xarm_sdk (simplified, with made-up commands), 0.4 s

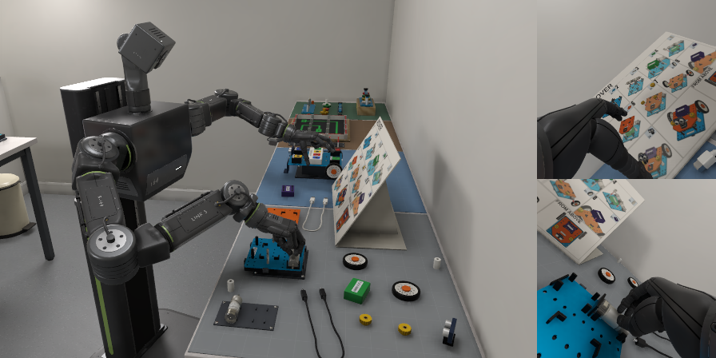R 552 -99 63, 27 7 -96, 93 24 28, 2, tips 13 35 103, 20 48 105, 5 50 104, -8 34 53, -18 34 47. L 469 382 143, 56 6 -83, -82 -10 -56, 81, tips 13 11 103, 20 -89 104, 5 -89 105, -9 -33 56, -18 -32 50. Base. Camera 889 -981 645, -38 84 -38, 91 40 -1
right.set_servo_cartesian([552.1, -98.9, 63.1, 163.9, 0.0, 104.6])
right.set_gripper_position(19)
right.move_thumb(13.1, 35.1, 103.1)
right.move_index(19.9, 48.5, 105.2)
right.move_middle(5.1, 50.5, 103.9)
right.move_ring(-8.3, 33.9, 52.8)
right.move_little(-18.3, 33.5, 47.2)
left.set_servo_cartesian([468.8, 381.8, 142.6, -145.7, -0.1, -83.2])
left.set_gripper_position(850)
left.move_thumb(12.7, 10.6, 103.2)
left.move_index(19.9, -88.9, 104.3)
left.move_middle(5.3, -89.5, 105.3)
left.move_ring(-8.6, -33.2, 56.1)
left.move_little(-17.7, -32.3, 50.1)
base.move(0.0, 0.0, 0.0)

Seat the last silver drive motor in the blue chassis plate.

right.set_servo_cartesian([528.5, -170.7, 92.9, 154.3, 0.0, 104.8])
right.set_gripper_position(121)
right.move_thumb(12.4, 27.0, 104.6)
right.move_index(19.6, 53.0, 105.6)
right.move_middle(5.1, 55.7, 105.0)
right.move_ring(-8.3, 33.9, 54.8)
right.move_little(-18.0, 33.1, 47.6)
left.set_servo_cartesian([468.2, 381.5, 143.6, -145.7, -0.1, -83.2])
left.move_thumb(12.6, 10.3, 103.3)
left.move_middle(4.8, -89.5, 105.3)
left.move_ring(-8.6, -33.3, 55.9)
left.move_little(-17.8, -32.2, 50.7)
